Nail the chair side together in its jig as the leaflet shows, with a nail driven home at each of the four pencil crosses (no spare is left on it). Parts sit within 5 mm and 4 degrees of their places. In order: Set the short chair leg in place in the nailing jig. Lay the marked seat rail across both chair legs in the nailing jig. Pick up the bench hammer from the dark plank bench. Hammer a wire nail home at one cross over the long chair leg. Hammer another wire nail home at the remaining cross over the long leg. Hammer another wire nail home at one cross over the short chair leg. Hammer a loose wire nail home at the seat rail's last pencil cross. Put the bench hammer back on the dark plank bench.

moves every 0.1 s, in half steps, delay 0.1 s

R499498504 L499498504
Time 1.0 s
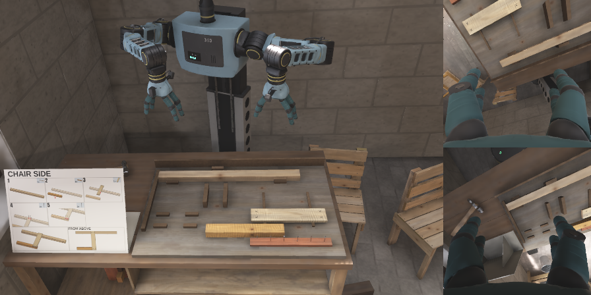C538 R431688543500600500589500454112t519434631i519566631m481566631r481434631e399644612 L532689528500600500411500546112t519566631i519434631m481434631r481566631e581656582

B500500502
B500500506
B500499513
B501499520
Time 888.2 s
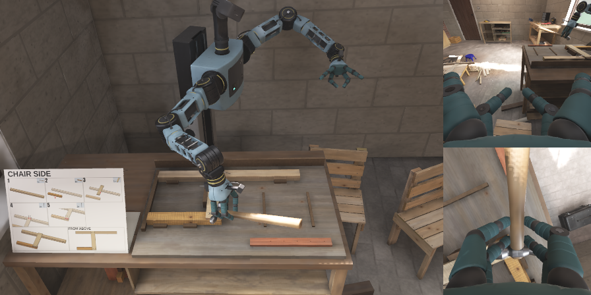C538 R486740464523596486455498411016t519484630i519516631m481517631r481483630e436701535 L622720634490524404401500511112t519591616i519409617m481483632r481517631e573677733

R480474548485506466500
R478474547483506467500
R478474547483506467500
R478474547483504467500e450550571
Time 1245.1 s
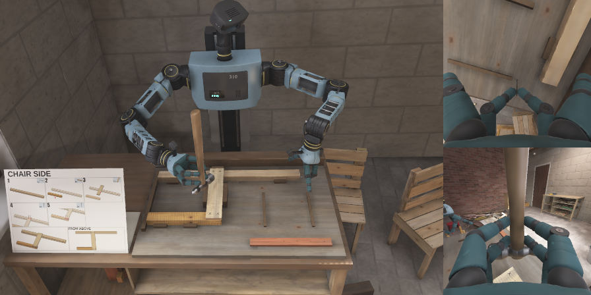C538 R465714481577499436436498423016t518484630i519516631m481517631r481483630e389724585 L557748512483598495477501597112t519592615i519407615m481491631r481508631e600702583

L443476520496482517500
L443476520496482517500
L441478520496482517500
L434482522494484516500
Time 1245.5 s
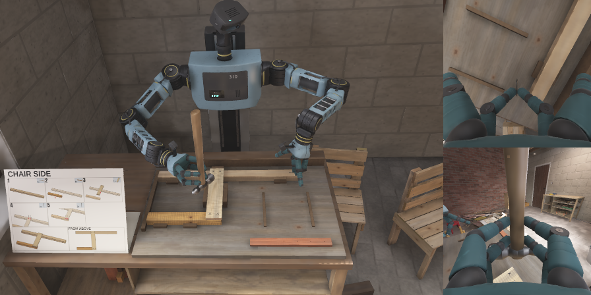C538 R465714481577499436436499423016t518484630i519516631m481517631r481483630e389724585 L546744514474596489465501594112t519592615i519407615m481491631r481508631e602701585

L425486523494486516500
L418488525494488513500
L414490527494488513500
L410492528494490513500
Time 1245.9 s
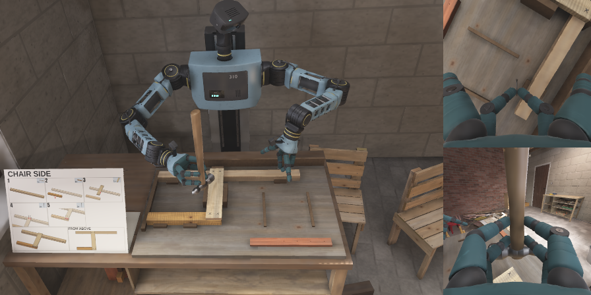C538 R465714481577499436436499423016t518484630i519516631m481517631r481483630e389724585 L533741518467593483456501590112t519592615i519407615m481491631r481508631e601702584

L409494530494490513500
L410494528492490512500e481498479
L410492528491490513500e474500475
L410492528491490513500e471500472
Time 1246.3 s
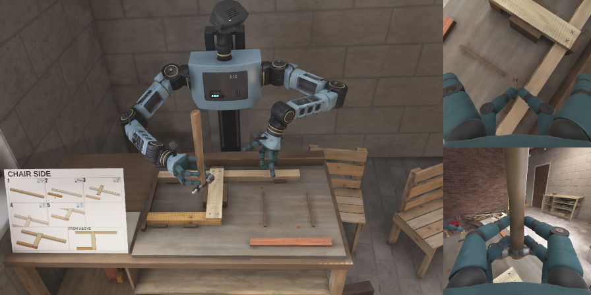C538 R465714481577499436436499423016t518484630i519516631m481517631r481483630e389724585 L515740523461589476449501586112t519592615i519407615m481491631r481508631e597702580

L410492528493490515500
R500498503 L413494528494490513500
L417492526494490513500
L434494522494492510500
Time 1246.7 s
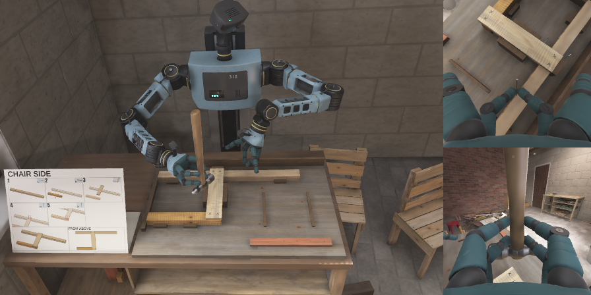C538 R465714481577499436436499423016t518484630i519516631m481517631r481483630e389724585 L499739527456584469444500583112t519592615i519407615m481491631r481508631e591703574

L453496518
L477496512497498503500
hold
hold
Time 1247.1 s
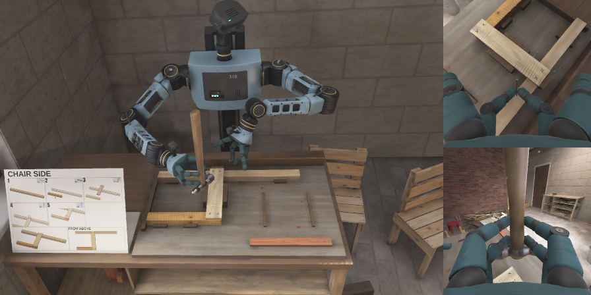C538 R465714481577499436436499423016t518484630i519516631m481517631r481483630e389724585 L491738529454582466441500581112t519592615i519407615m481491631r481508631e588703572

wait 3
L502500501
hold
L502500501
hold
hold
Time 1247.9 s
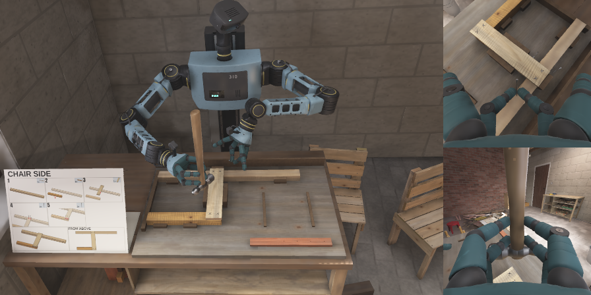C538 R465714481577499436436499423016t518484630i519516631m481517631r481483630e389724585 L491738529454582466441500581112t519592615i519407615m481491631r481508631e588703572

L500498500499500502500
L497498492496498505500e498492499
L488496477488494511500e498488499
L478492458479492519500e503476500
L472486444471494528500e501468498
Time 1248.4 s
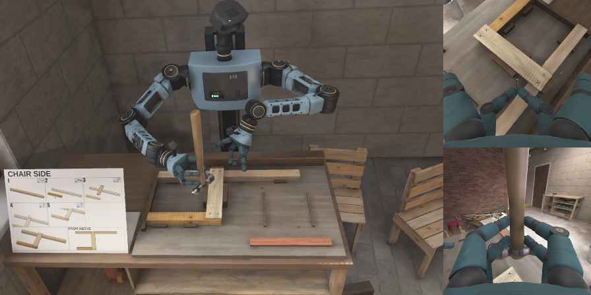C538 R465714481577499436436499423016t518484630i519516631m481517631r481483630e389724585 L490738526451579462439501579112t519592615i519407615m481491631r481508631e588702572

L468480439464500535500e503458503
L471474441462508538500e508450507
L480472456461518540500e505442510
L490474478466530537500e507438514
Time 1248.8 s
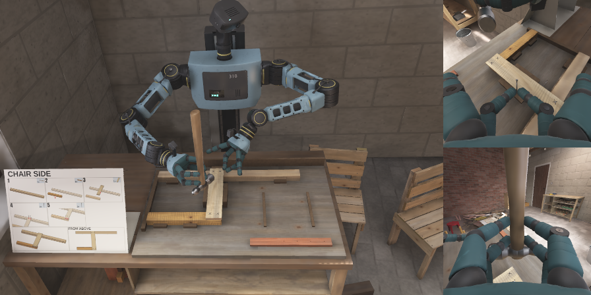C538 R465714481577499436436499423016t518484630i519516631m481517631r481483630e389724585 L484734514437558448439505579112t519592615i519407615m481491631r481508631e589695572

L505484504476542532500e508440518
L523498528485550524500e509442521
L542512546495552515500e512450523
L554522560505550504500
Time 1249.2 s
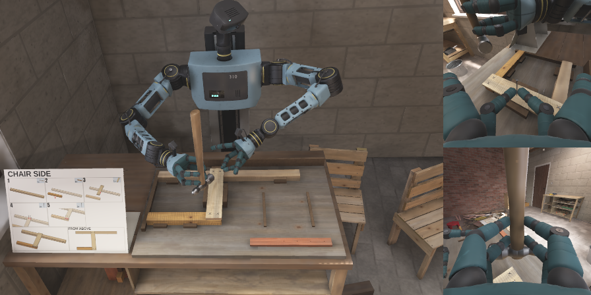C538 R465714481577499436436499423016t518484630i519516631m481517631r481483630e389724585 L485732516414536463463508593112t519592615i519407615m481491631r481508631e591683577

L559530564513546498500
L558526555514536493500
L546520542512526492500
L528510526508516494500e499488504
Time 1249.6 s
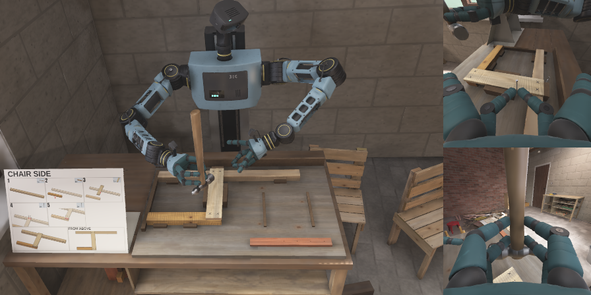C538 R465714481577499436436499423016t518484630i519516631m481517631r481483630e389724585 L495737526409539486486502599112t519592615i519407615m481491631r481508631e593676581

L512504513e500500500
Le497502497
hold
hold
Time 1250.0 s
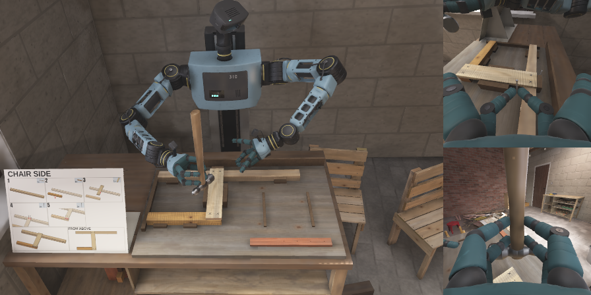C538 R465714481577499436436499423016t518484630i519516631m481517631r481483630e389724585 L497737528409541490489500599112t519592615i519407615m481491631r481508631e593676581

hold
hold
L503500490499498504500
L509504474498494509500
L517508449497490516500
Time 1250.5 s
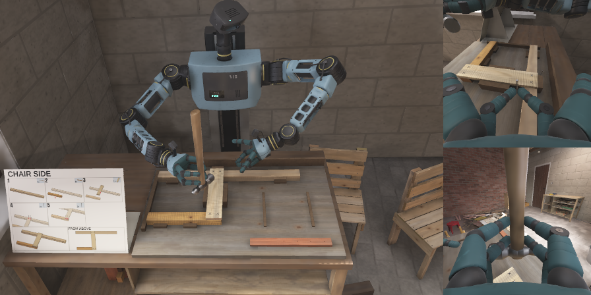C538 R465714481577499436436499423016t518484630i519516631m481517631r481483630e389724585 L497737527409540489489500599112t519592615i519407615m481491631r481508631e593676581

L526510427497486521500
L523514415496484523500
L511516410496484523500
L490518407494482519500
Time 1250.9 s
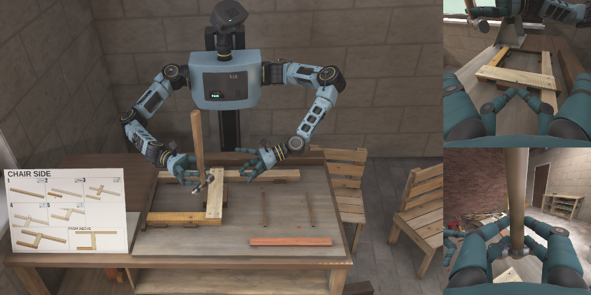C538 R465714481577500436436499423016t518484630i519516631m481517631r481483630e389724585 L501739513406528482481500598112t519592615i519407615m481491631r481508631e593685578

L470520406494482516500
L457522405495482515500
L452524409497482513500
R502498504 L450522420497484510500
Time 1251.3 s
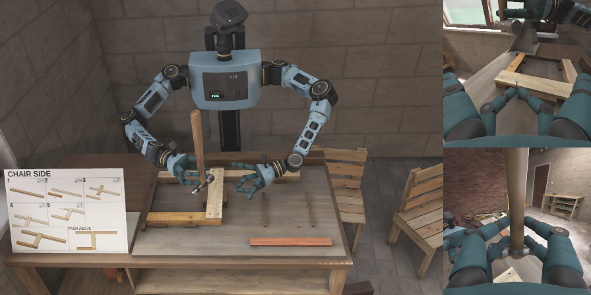C538 R465714481577500436436499423016t518484630i519516631m481517631r481483630e389724585 L496743496406518473472500596112t519592615i519407615m481491631r481508631e585695570

R505500504 L448520435496486507500
R510508503 L448518453
R516516500 L446518467
R521522500 L449516477
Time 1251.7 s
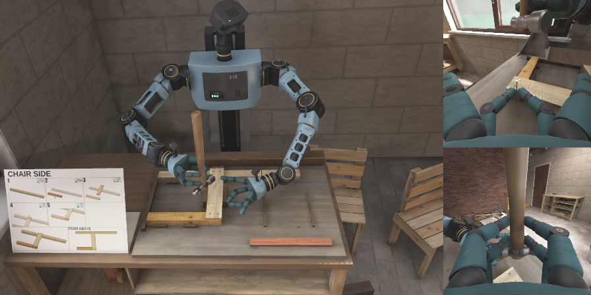C538 R466715481577499436436499423016t518484630i519516631m481517631r481483630e390724585 L487747484407514466466500594112t519592615i519407615m481491631r481508631e572704564

R523524498 L453516481
R524524500 L462512486
R524524500 L471508491
R524524500 L479504497
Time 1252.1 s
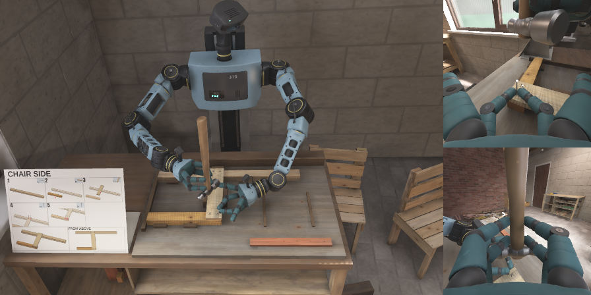C538 R470720480577499436436499423016t518484630i519516631m481517631r481483630e393727584 L479750480407514466466500594112t519592615i519407615m481491631r481508631e561708562

R524524500 L487502500
R524524500 L493500502
R523524501
R518518500 L500498503
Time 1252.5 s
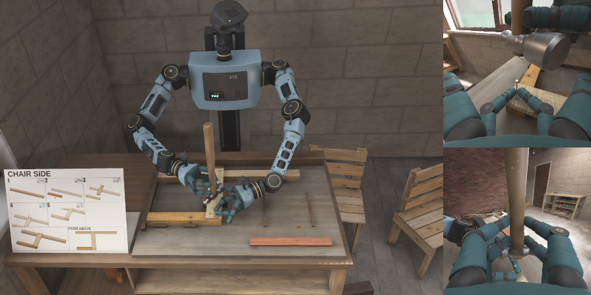C538 R474725480577499436436499423016t518484630i519516631m481517631r481483630e396731584 L476751479407514466465500594112t519592615i519407615m481491631r481508631e557710561

R513512500
hold
hold
R502496504
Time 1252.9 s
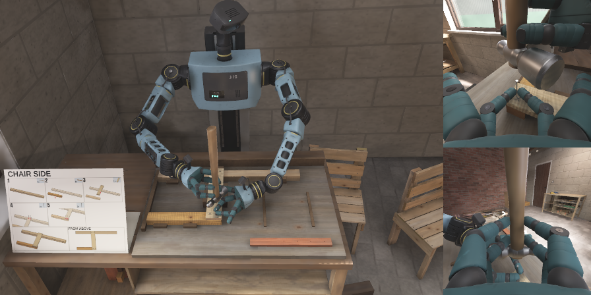C538 R476728479577499436436499423016t518484630i519516631m481517631r481483630e399732583 L476751479407514465465500594112t519592615i519407615m481491631r481508631e557710561

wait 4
L500496506
Rt501524488i499463477m499462475r499537477
hold
hold
L502498507
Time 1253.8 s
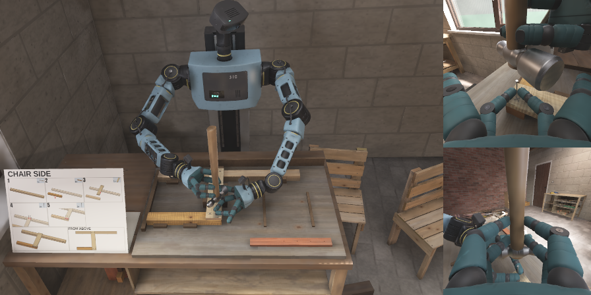C538 R476728479577499436436499423016t519484630i519516631m481517631r481483630e399732583 L476751479407514465465500594112t519592615i519407615m481491631r481508631e557710561

R499496504 L502500507
L502502507
R500496506503500500500 L503502505
L503502505
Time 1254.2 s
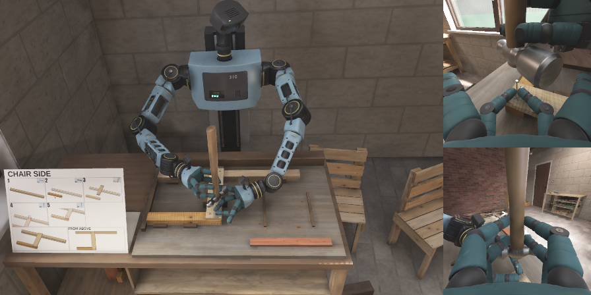C538 R476728479577500436436499423016t519484630i519516631m481517631r481483630e399732583 L476751480407514465465500594112t519592615i519407615m481491631r481508631e558710561

hold
hold
L500500503
hold
hold
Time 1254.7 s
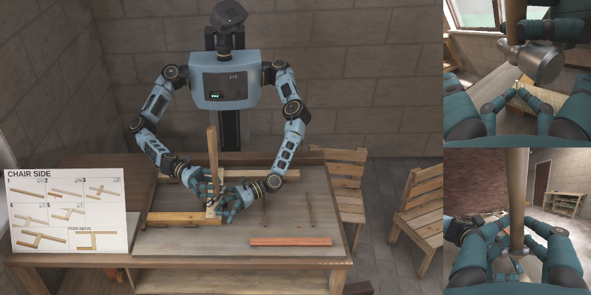C538 R476728480577500436436500423016t519484630i519516631m481517631r481483630e398732583 L477752480407514465465500594112t519592615i519407615m481491631r481508631e558710561

L500498506
hold
hold
hold
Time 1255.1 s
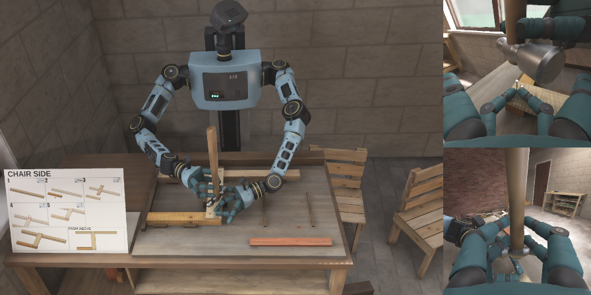C538 R476728480577500436436500423016t519484630i519516631m481517631r481483630e398732583 L476752480407514465465500594112t519592615i519407615m481491631r481508631e558710561

hold
L502498504
hold
L503500503
hold
L500498503
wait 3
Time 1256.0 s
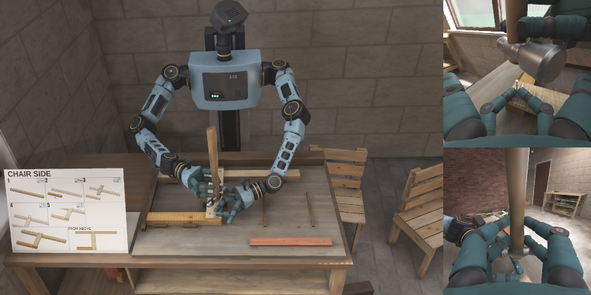C538 R476728480577500436436500423016t519484630i519516631m481517631r481483630e398732583 L477752479407514465465500594112t519592615i519407615m481491631r481508631e558711561

L502498504
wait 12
R500554500
R497594497
R497540495e524524502 L500500503
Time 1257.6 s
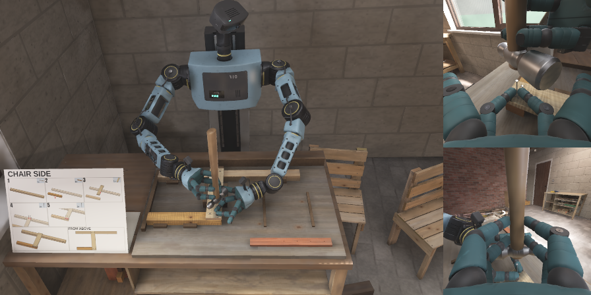C538 R476733479577500436436499423016t519484630i519516631m481517631r481483630e399733583 L477752480407514465465500594112t519592615i519407615m481491631r481508631e558711561

R497446495e487466484
R497426497e476452482
R497446500e486468488
Re497488495
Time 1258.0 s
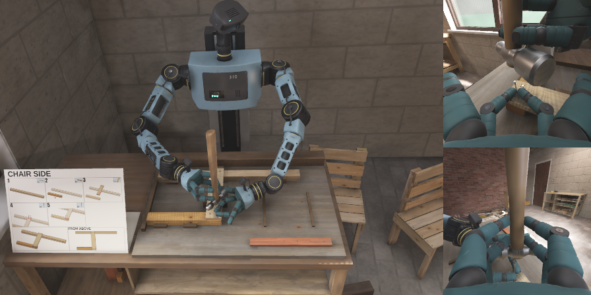C538 R475729478577500436436500423016t519484630i519516631m481517631r481483630e400733583 L477753479407514465465500594112t519592615i519407615m481491631r481508631e557711561

hold
hold
R502496504 L502496504
hold
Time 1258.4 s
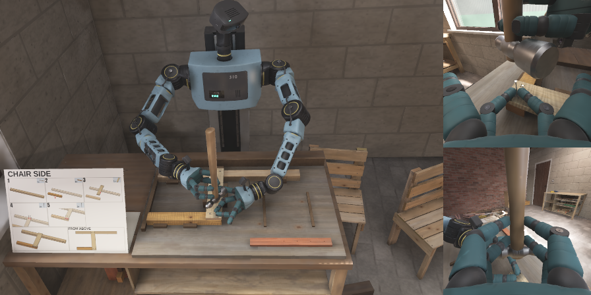C538 R475728478577500436436500423016t519484630i519516631m481517631r481483630e399731583 L477753479407514465465500594112t519592615i519407615m481491631r481508631e557711561

hold
L500496506
hold
hold
hold
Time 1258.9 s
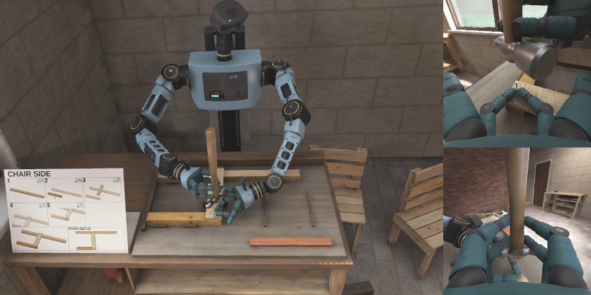C538 R475728478577500436436500423016t519484630i519516631m481517631r481483630e399732583 L477752480407514465465500594112t519592615i519407615m481491631r481508631e558711561

L502496504
hold
hold
L500496503
hold
hold
L502496504
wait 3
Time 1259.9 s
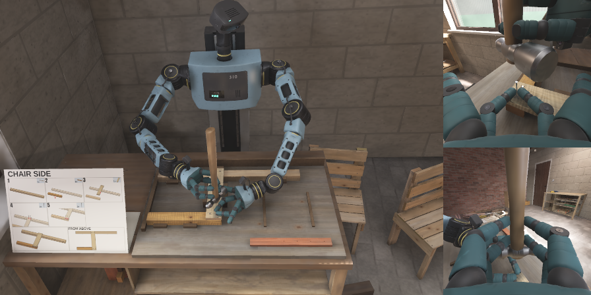C538 R475728478577500436436500423016t519484630i519516631m481517631r481483630e399732583 L477752479407514465465500594112t519592615i519407615m481491631r481508631e558710561

R502496504
R503496505 L499498504500500497500
L499498504500500494500
R505496507 L499496504499498492500
R505496507 L500496506499498492500
R505496507 L500496506501498493500
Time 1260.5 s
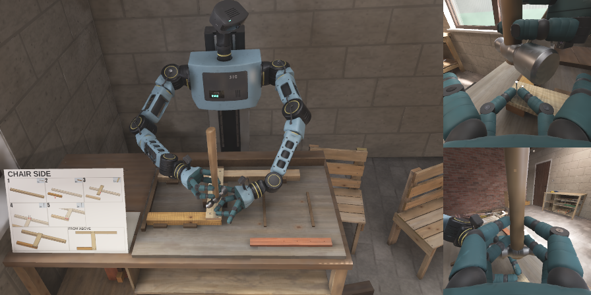C538 R475728479577500436436500423016t519484630i519516631m481517631r481483630e399732583 L476752480408517465465501594112t519592615i519407615m481491631r481508631e558709561

R505496507 L499496504501498493500
L499496504499498492500
R503496505 L499498504
L499498504500500494500
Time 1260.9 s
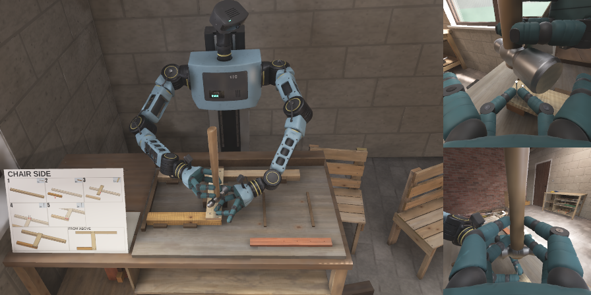C538 R476728479577500436436500423016t519484630i519516631m481517631r481483630e398731583 L476752480409521464464503593112t519592615i519407615m481491631r481508631e559706561

hold
hold
hold
L502498504
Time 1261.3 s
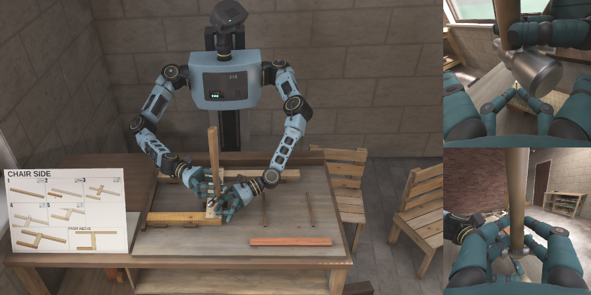C538 R476728479577500436436500423016t519484630i519516631m481517631r481483630e398731583 L476752480410523464464504593112t519592615i519407615m481491631r481508631e559705561

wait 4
L500500503
hold
hold
L502498504
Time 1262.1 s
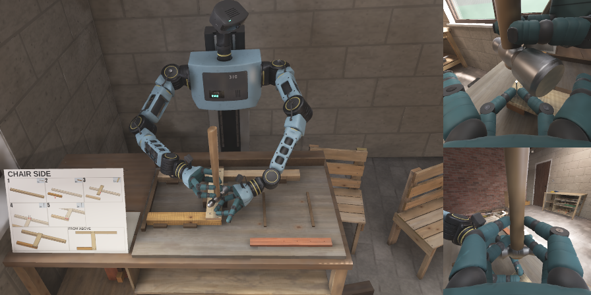C538 R476728479577500436436500423016t519484630i519516631m481517631r481483630e398731583 L476752480410523464464503593112t519592615i519407615m481491631r481508631e559706561

hold
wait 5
L499500504
hold
hold
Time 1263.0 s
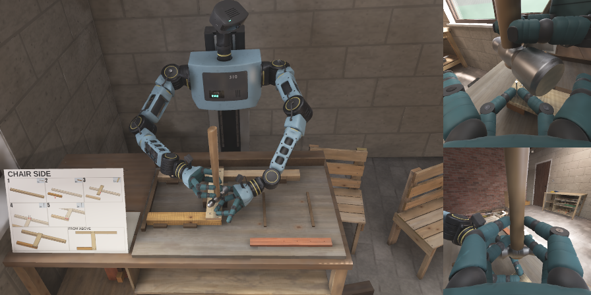C538 R476728479577500436436500423016t519484630i519516631m481517631r481483630e398731583 L476752480410523464464504593112t519592615i519407615m481491631r481508631e559706561

hold
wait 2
L502498504
hold
hold
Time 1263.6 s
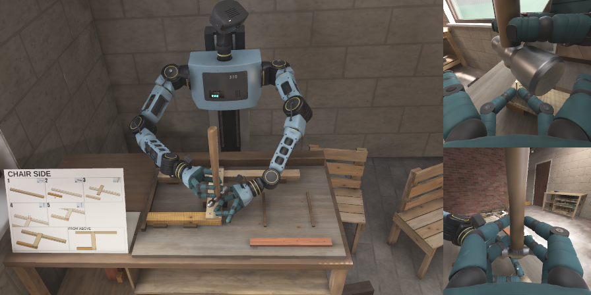C538 R476728479577500436436500423016t519484630i519516631m481517631r481483630e398731583 L476752480410523464464504593112t519592615i519407615m481491631r481508631e559706561

hold
hold
L500500503
hold
